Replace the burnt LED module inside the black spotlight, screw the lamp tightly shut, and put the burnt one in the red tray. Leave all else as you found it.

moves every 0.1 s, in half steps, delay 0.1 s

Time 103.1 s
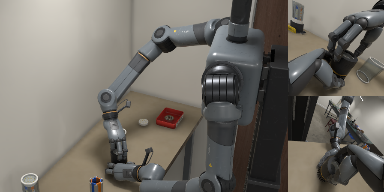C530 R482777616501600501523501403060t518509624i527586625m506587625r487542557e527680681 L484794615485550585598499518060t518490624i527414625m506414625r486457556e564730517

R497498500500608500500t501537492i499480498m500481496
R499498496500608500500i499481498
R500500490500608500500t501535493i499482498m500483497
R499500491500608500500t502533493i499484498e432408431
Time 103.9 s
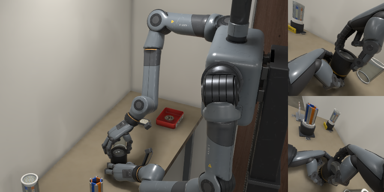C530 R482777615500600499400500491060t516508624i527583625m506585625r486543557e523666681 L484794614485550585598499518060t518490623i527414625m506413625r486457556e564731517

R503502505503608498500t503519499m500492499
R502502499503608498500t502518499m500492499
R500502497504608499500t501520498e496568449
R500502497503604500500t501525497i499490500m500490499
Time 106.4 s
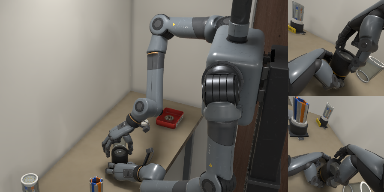C530 R482777615500600500403500477072t517502624i528591625m506591625r487540566e525667684 L485794615484550585598500518060t517491623i527414625m506414625r486457556e564731517

R498498501498390501500t499502500
R498498504498390501500
R497498507498388501500
R496498505498390501500
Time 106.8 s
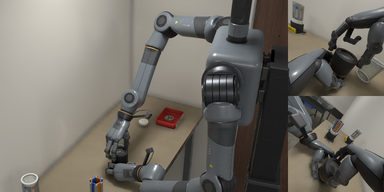C530 R482777615500600501450500413072t517502624i528591625m506591625r487540566e530669690 L485794615484550585598499518060t517491623i527414625m506414625r486457556e564731517

R498500501497390500500
R499500498497390500500t500499500
R499498498497390500500
R498498497498390501500
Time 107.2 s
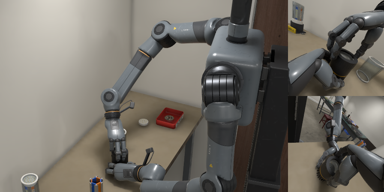C530 R482778616500600500530500405071t516503624i528591625m506591625r487540566e526677681 L485794615484550585598500518060t517491623i527414625m506414625r486457556e564731517

R500500497500390500500
R500500497500390500500
R500500497498390501500
R500500497498390501500
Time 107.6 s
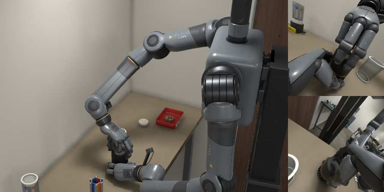C530 R482777616500600500590500456071t516503624i528591625m506591625r487540566e518680661 L485794615484550585598500518060t517491623i527414625m506414625r486457556e564731517

R499500498501390502500
R499500498501394502500
R500500497501414502500
R500498497500438500500e498486480
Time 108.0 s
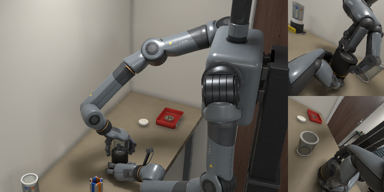C530 R482777616500600500594500535071t516503624i528591625m506591625r487540566e515679645 L485794615484550585598500518060t517491623i527414625m506414625r486457556e564731517

R500498497500466500500
R500500500
hold
hold
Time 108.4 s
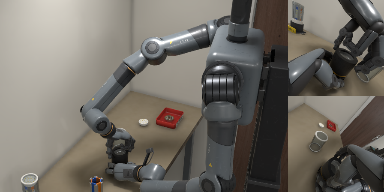C530 R482777616500600500579500561071t516503624i528591625m506591625r487540566e515677642 L485794615484550585598500518060t517491623i527414625m506414625r486457556e564730517

R503500498500502500500t500502500i500497500m500497500
R503500498500504500500t500504500i500495500m500495500
R502500499500508500500m500495500
R500500500500514500500t500504500i500495500m500495500
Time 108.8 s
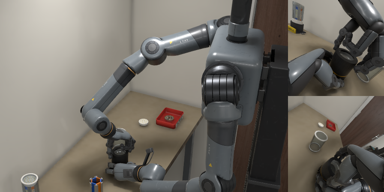C530 R482777616500600500580500560068t516504624i527589625m506588625r487540566e515677642 L485794615484550585598500518060t517491623i527414625m506414625r486457556e564730517

R500500500500532500500t501500500i500495500m500499500
R500500500500552500500t501513500i500494500m500494499r500500499
R498500501500578500500t502528497i499488499m500487498r500500497
R497500500500598500500t503540492i499482498m500481496
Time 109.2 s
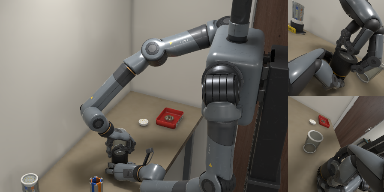C530 R482777616500600500592500540062t517506624i527585625m506586625r487540566e516680644 L485794615484550585598499518060t517491623i527414625m506414625r486457556e564730517

R497498500502608499500t503537493r500500497
R497498500502610499500t503538491i498479497m500478495r500500497
R497498500500610500500t503535493i498480498m500479496
R497498500500608500500t502531494i499482498m500482497r500500497
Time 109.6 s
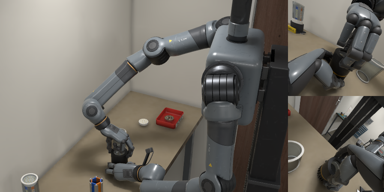C530 R482777616500600501593500464059t516510624i527585625m506586624r487540562e519683658 L485794615485550585598499518060t517491623i527414625m506414625r486457556e564730517

R497498500500608500500t502526496i499485499m500484498r500500497
R497498500500610500500t501521497i499488499m500487498
R497498500500610500500t501517499i499490500m500489499r500501498
R497498500500610500500t500514499i499491500m500490499r500501498
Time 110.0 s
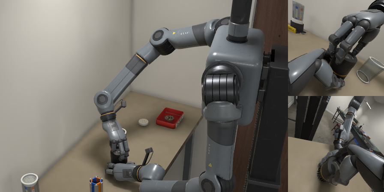C530 R482778616501600501538500408059t517509624i527585625m506586625r487540559e527681680 L484794615485550585598499518060t518490623i527414625m506414625r486457556e564730517

R497498500501610502500t500514499
R498498497501610502500t500519498i499490499m500489498r500501499
R500500493500610500500t501528496i499486499m500485497r500502499
R500500493499610498500t501531495i499485498m500484496e435406438
